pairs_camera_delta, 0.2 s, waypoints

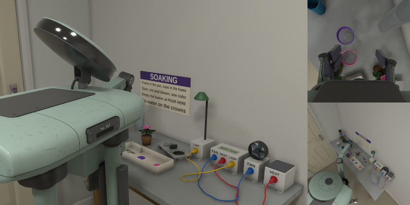R -173 83 1660, -10 85 51, 95 -7 30, 93. Base. Camera 603, 0 -97 -23

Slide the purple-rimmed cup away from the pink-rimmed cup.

position x=-68 y=+32 z=+44 rotation rx=+5.6 ry=-14.6 rz=-0.1 | base forward=+0 left=+0 turn_left=+0.0
